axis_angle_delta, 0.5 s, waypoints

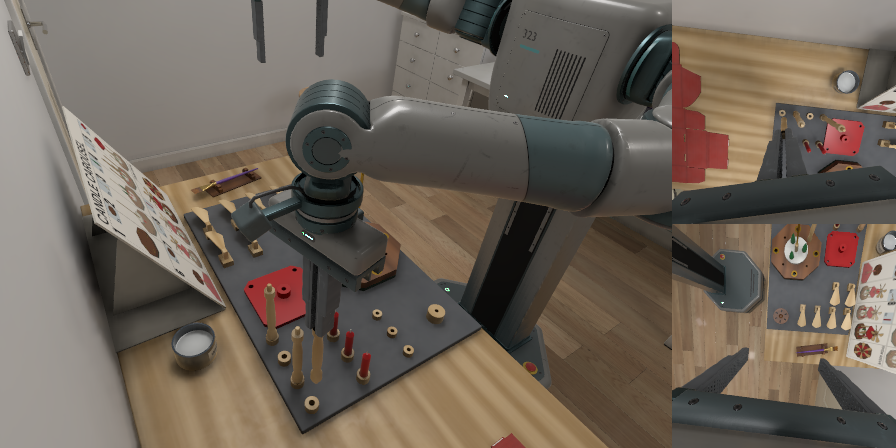R 525 -360 344, 0 0 -100, 100 -6 0, 128. L 776 215 203, 1 1 -100, 27 -96 0, 6. Base. Camera 952 495 622, -44 -65 -62, -85 52 6

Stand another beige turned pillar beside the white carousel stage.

right position: 0.0 0.0 0.0
left position: -13.5 -9.8 4.4; rotation: -0.42 0.88 -0.22 0.3; gripper: 0.0
base: 0.0 0.0 0.0
